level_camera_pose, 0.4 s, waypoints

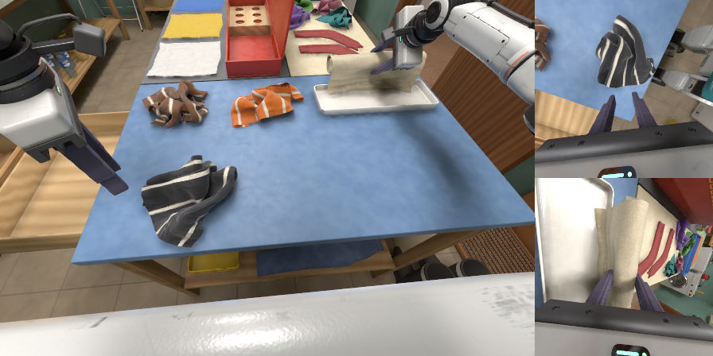R 336 362 681, -6 74 67, -7 -67 74, 49. L -257 302 208, 0 100 0, 57 0 -82, 39. Base. Head -5 56. Camera 1254, 0 83 56, 100 0 0
R584591420494574567493433574049 L436575302500600500557500418039 B500500500 E500500

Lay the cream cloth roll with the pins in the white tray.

R583592428492563578494422562046
